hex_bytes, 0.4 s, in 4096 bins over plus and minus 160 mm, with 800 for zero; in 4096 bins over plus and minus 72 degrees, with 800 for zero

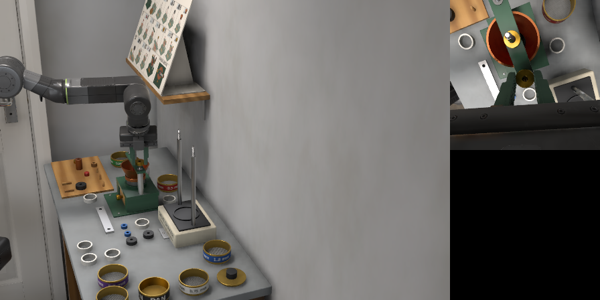R -248 807 1674, -4 97 26, 99 1 13, 27. Base. Camera 989, 1 42 91, 100 -2 0

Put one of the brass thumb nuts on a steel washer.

7F6800830800800800CF5800800800
